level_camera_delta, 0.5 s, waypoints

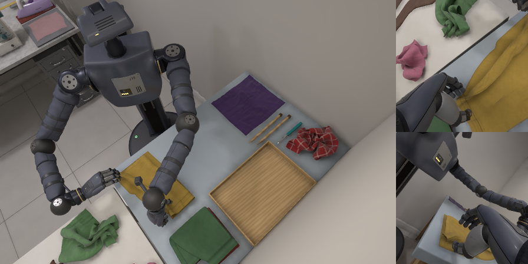R -455 978 318, 50 77 39, 61 -63 48, 41, tips 15 19 124, 21 75 125, 4 75 125, -12 75 121, -28 77 109. L -209 979 185, 37 87 34, 64 -50 58, 41, tips 15 -19 124, 21 -74 126, 4 -75 125, -13 -75 122, -28 -77 109. Base. Camera 1835, -7 88 48, 100 8 0

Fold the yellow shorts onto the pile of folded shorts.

R496481495495500506499t500499500i500500500m500500500r500500500l500500500 L497479498493500507501t500500500i500499499m500500500r500499499l500500500 B500500500
